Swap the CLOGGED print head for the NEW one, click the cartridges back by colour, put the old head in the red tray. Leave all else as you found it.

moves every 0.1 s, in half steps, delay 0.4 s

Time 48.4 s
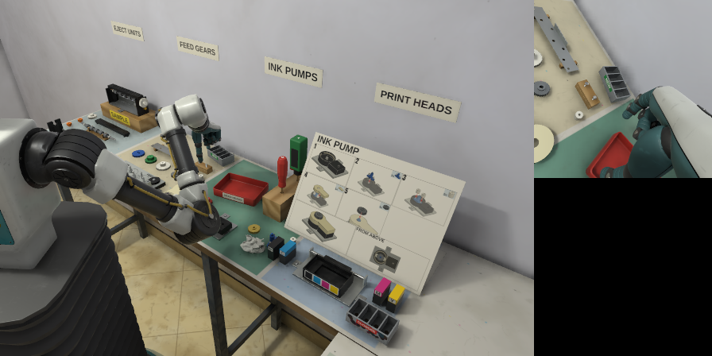C533 R443664535500600500517500599047t515504624i515589626m506543574r490540566l478539559e448668451

R508522596500536500500
R510520595501540497500
R512520591501542497500
R512518586501542497500
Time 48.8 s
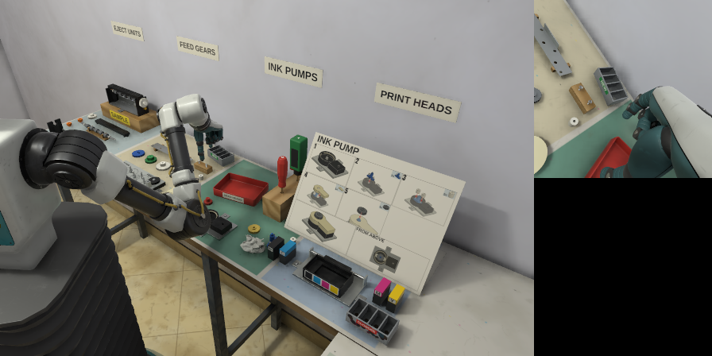C533 R444666544499600500526500597047t515504624i515589626m506543574r490540566l478539559e431672465

R510520587501540497500
R510524590501540497500
R510538586502540499500
R510550574502536499500
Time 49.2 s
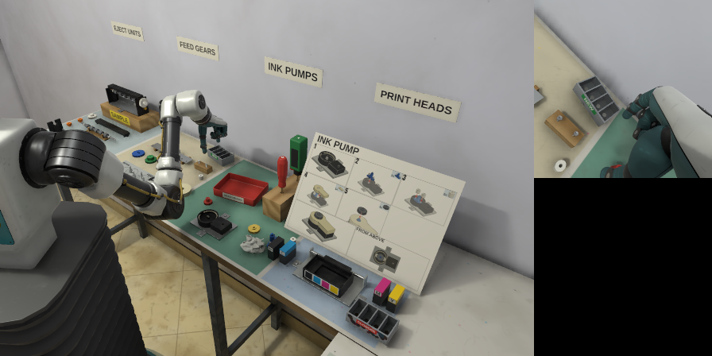C533 R446671563499600500550501586047t515504624i515589626m506543574r490540566l478539559e416668481

R508552548502528499500
R503542523502518499500
R500524504
hold
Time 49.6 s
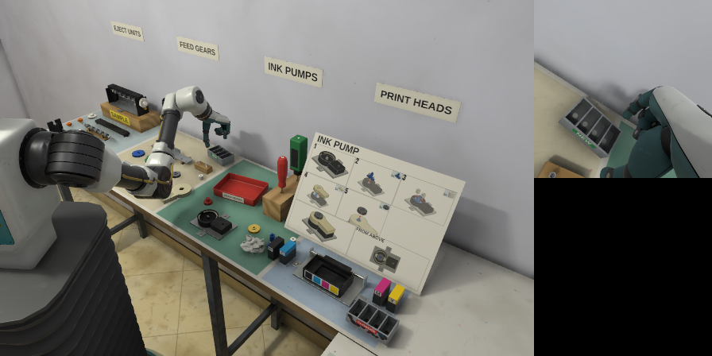C533 R448677580499600499571501570047t515504624i515589626m506543574r490540566l478539559e409659493

R499498498
hold
hold
R497506499
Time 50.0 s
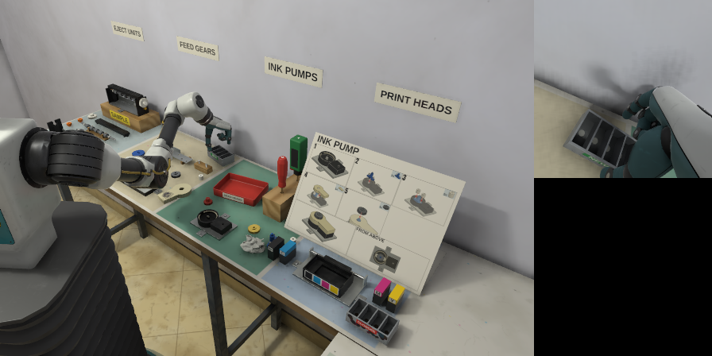C533 R449685585499600500578501563047t515504624i515589626m506543574r490540566l478539559e407657494

R497518499501502497500
R496528497
R498530496
R499526498
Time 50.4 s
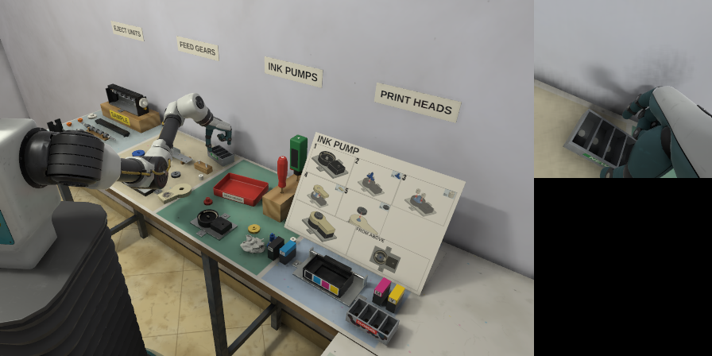C533 R449686585499600500578500563047t515504624i515589626m506543574r490540566l478539559e407657494

R499518498
R499506498
hold
hold
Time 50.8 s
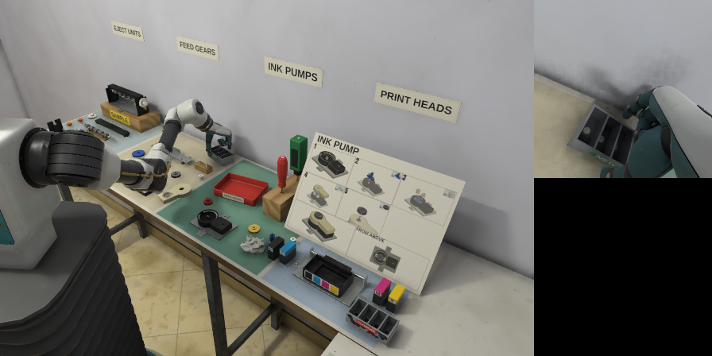C533 R449692585500600500579500562047t515504624i515589626m506543574r490540566l478539559e407659493

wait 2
Rt500513500i500489500
hold
Rt500512500i500489500
Rt500501500i500499500
Rt501514499i501483498m500500499r500500498l501500499
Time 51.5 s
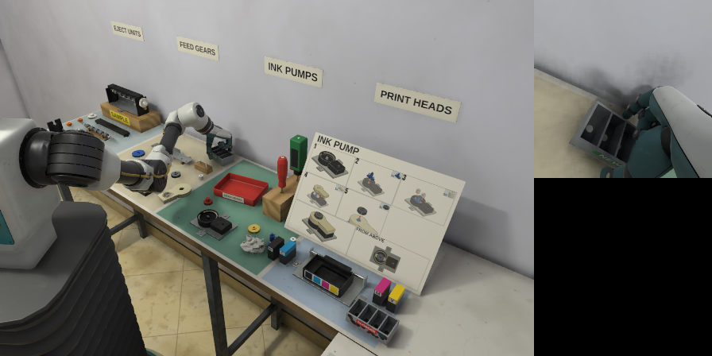C533 R449693585500600500579500562044t515506624i515587626m506543574r490540566l478539559e407659493

Rt503531493i504467492m500500497r500500497l501500497
Rt504544486i505456484
Rm500500497r500500497
R496488497t505546484i504455482m500500497r500500497l500500498
R496472497m500500497l500500498
R497444499500498500500t508545484m500500497r500500497l500501498
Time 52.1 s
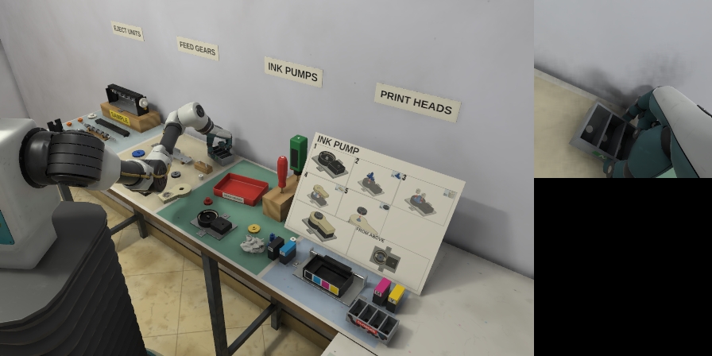C533 R449693585500600500579500562032t515514624i516579626m506543572r490540564l479539558e407659493

R497416499500496500500m500500497r500500497l501501498
R496396493500488500500
R492390481500476500500t504544484m500500497r500501497l500501498
R486402462500466500500
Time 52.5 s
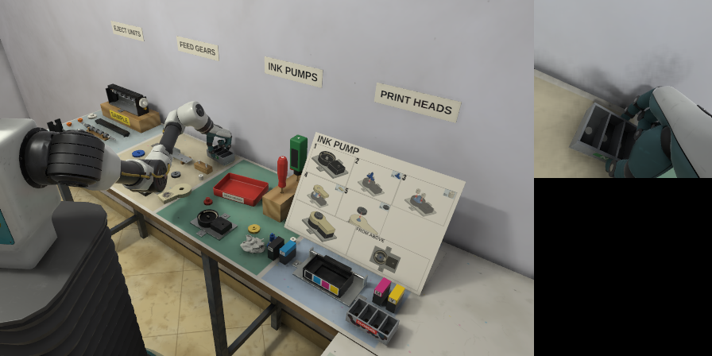C533 R449690585500600500578500562031t514516624i515580625m506543569r490540561l479540555e407658494

R481426442500462500500
R477456426500462500500t503543484m500501498r499501499l500501499
R474478421500460500500
R473492419498460501500
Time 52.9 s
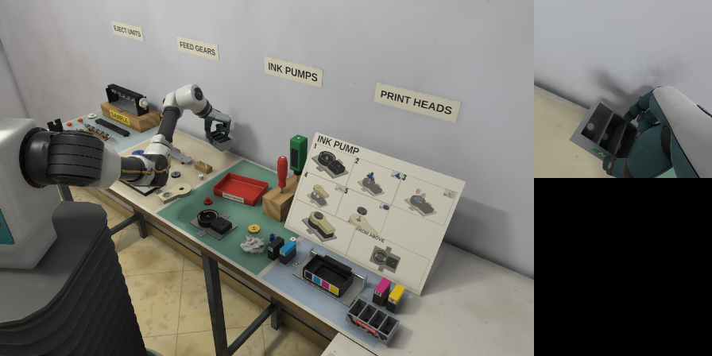C533 R448671583500600500571500570031t517516625i514580625m506543565r491541558l479541553e409656495

R472498418498460501500t502543485m500501499r500502499
R473498415498462501500
R472498413498462501500
R471498411498462501500
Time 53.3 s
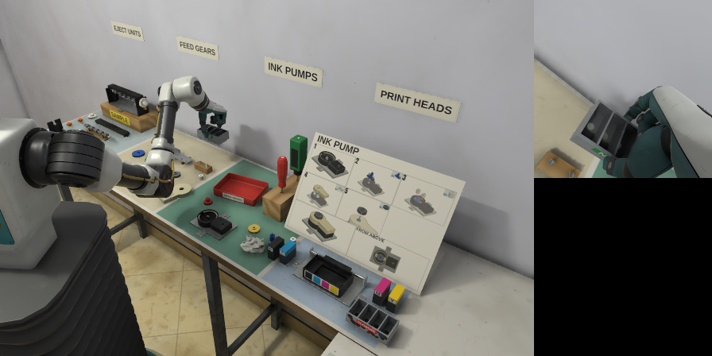C533 R444664569501600501550499586031t517517624i514580625m506544563r490542557l478542551e414665486

R470498410498464501500
R473498419498470501500
R478498437498480501500
R484500461499488503500
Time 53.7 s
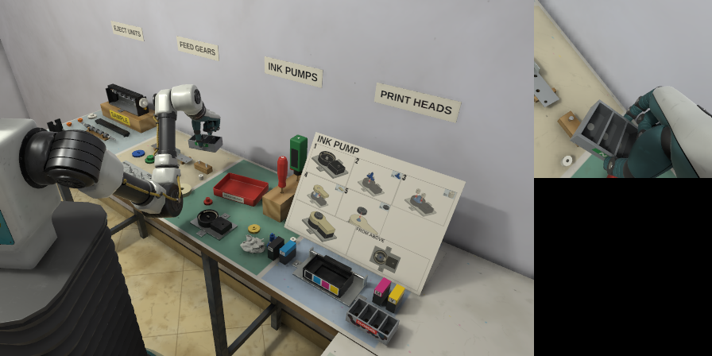C533 R439664553501600501526499596031t516517624i514580625m506545562r490543556l478542551e423672472

hold
R495498496t502543484i508453482
hold
hold
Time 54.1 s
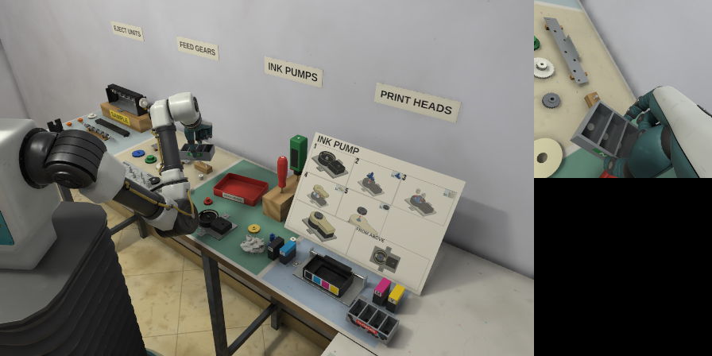C533 R435664538501600500508500600031t516517624i514580625m506545562r490543556l478542551e434674459

B499499497
B498496488
B495492474
B492488460
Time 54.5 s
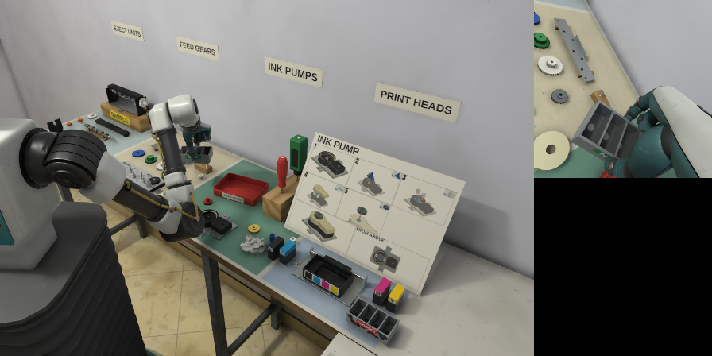C533 R435664537500600500507500600031t514517624i513581625m506545562r490543556l478542551e436673458

B489484449
B487481440
Rt503542485 B486480433
B485478426
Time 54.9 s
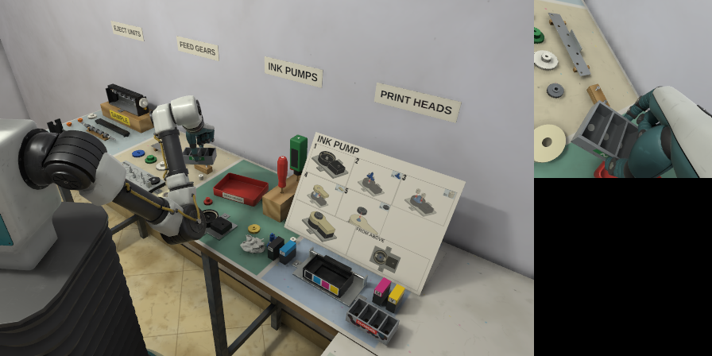C533 R442664531500600500512500599031t514517624i513581625m506545562r490543556l478542551e441673449

B484477424
B484478425
B484479428
B486480434
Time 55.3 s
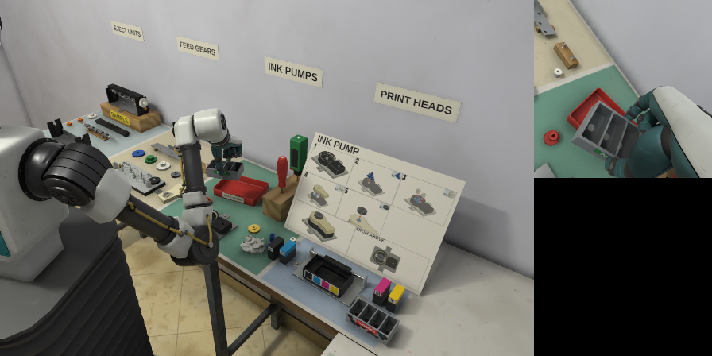C533 R468664505500600500531500595031t514517624i513581625m506545562r490543556l478542551e452673424

R495494503499500498500 B488482442
B490486452
B493489463
B496493477
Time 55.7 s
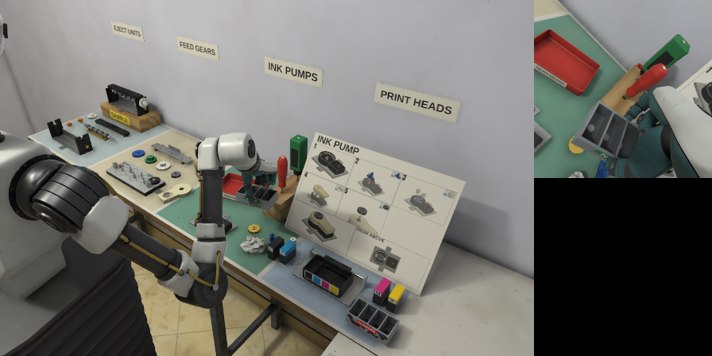C533 R491664470500600500551500586031t513517624i513581625m506545562r490543556l478542551e457673396

R497498504
hold
hold
hold
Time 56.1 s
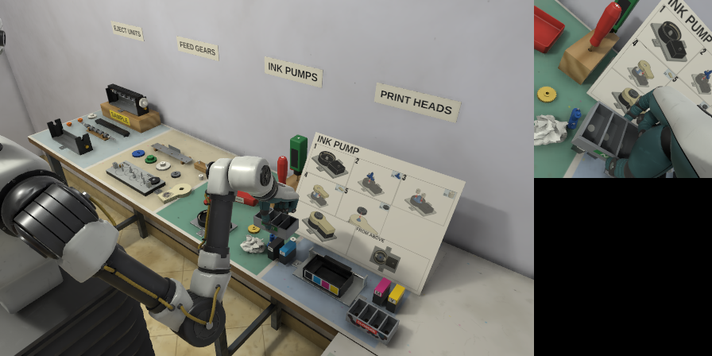C533 R500664446500600500562500579031t513517624i513581625m506545562r490543556l478542551e456674381

hold
hold
hold
hold
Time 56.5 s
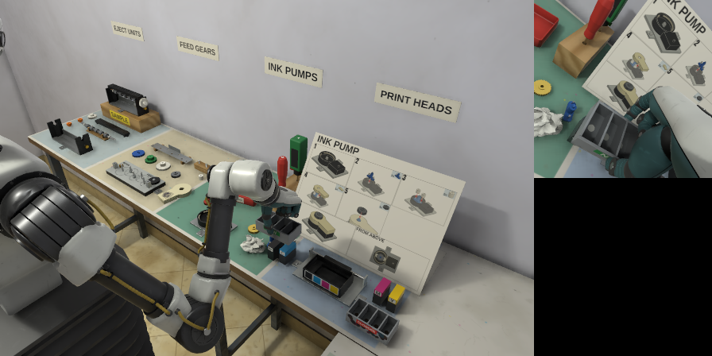C533 R500664446500600500562500578031t513517624i513581625m506545562r490543556l478542551e456674381

hold
R512500493
R534504484
R561510470
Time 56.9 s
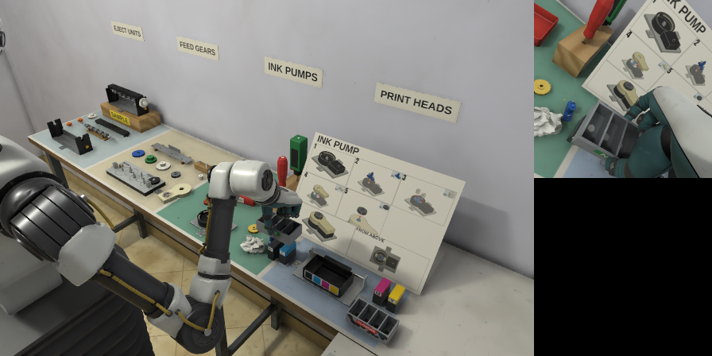C533 R501664445500600500562500578031t513517624i513581625m506545562r490543556l478542551e457674381

R581514461
R594518454500502500500
R598524454
R589538459
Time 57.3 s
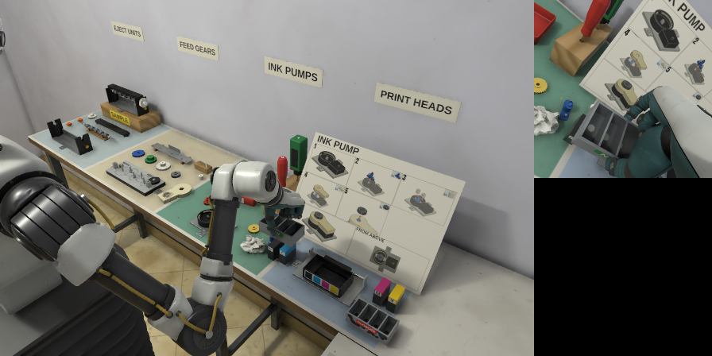C533 R505665444500600499562500578031t513517624i513581625m506545562r490543556l478542551e462669371

R571552467502502499500
R543554479
R518544491
R502524499t503542485
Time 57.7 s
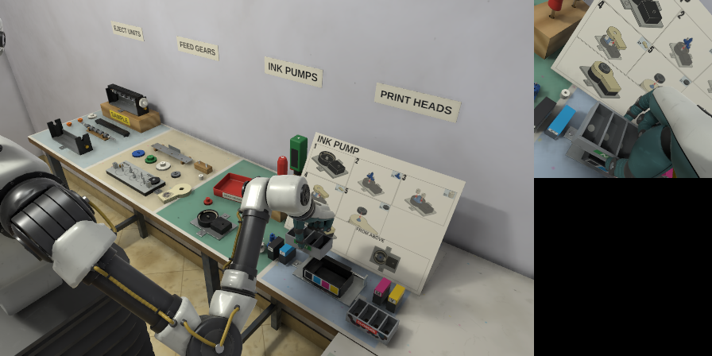C533 R524670435500600499563501578031t513517624i513581625m506545562r490543556l478542551e469658357

hold
hold
hold
R497510499501502502500
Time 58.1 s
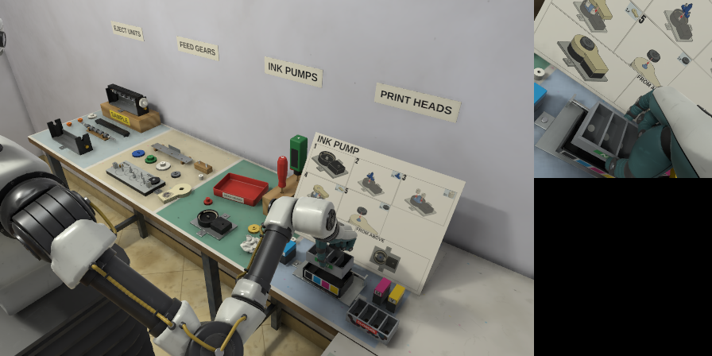C533 R532680432500600500563500577031t513517624i513581625m506545562r490543556l478542551e468659355

R497522499502502504500
R497528499502502504500
R497522499
R497518499
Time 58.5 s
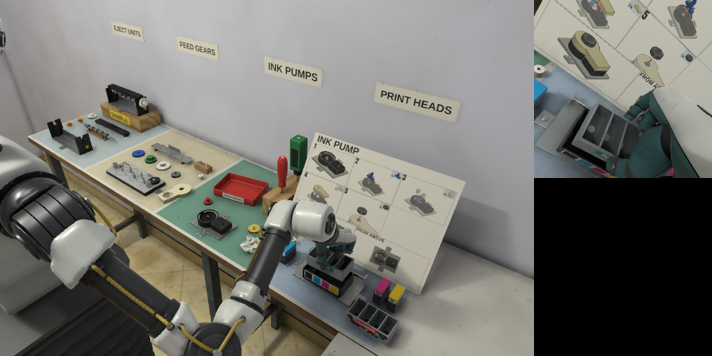C533 R532681432500600500564500577031t512517624i513581625m506545562r490543556l478542551e468659355

R497514499
R499510498
R499506498
hold
